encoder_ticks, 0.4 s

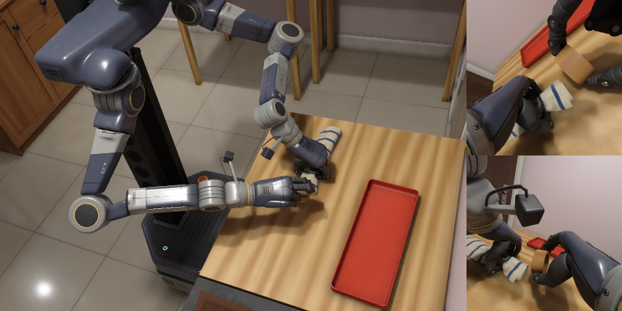R joints 87 51 -109 104 69 -9 2, 518 -175 64, 45 53 -72, 82 8 56, 49, tips 14 12 124, 23 76 125, 6 77 125, -10 43 56, -22 42 51. L joints 2 66 -90 77 30 -77 80, 522 -75 -3, 0 0 -100, -100 3 0, 15, tips 17 -24 106, 18 -64 107, 6 -44 70, -10 -40 63, -21 -39 57. Torso joints 504. Base. Camera 781 -857 1027, -37 57 -73, 91 38 -16
3043,2624,808,3230,2835,1945,2066,49,14,12,124,23,76,125,6,77,125,-10,43,56,-22,42,51,2072,2797,1030,2927,2385,1177,2960,15,17,-24,106,18,-64,107,6,-44,70,-10,-40,63,-21,-39,57,504,0,0,2048

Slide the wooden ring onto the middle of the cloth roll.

3043,2624,808,3229,2835,1944,2066,34,16,30,122,22,66,124,6,68,123,-10,43,56,-22,42,51,2072,2795,1028,2925,2385,1179,2960,0,18,-30,104,19,-58,105,6,-44,64,-10,-40,58,-21,-40,53,504,0,0,2048
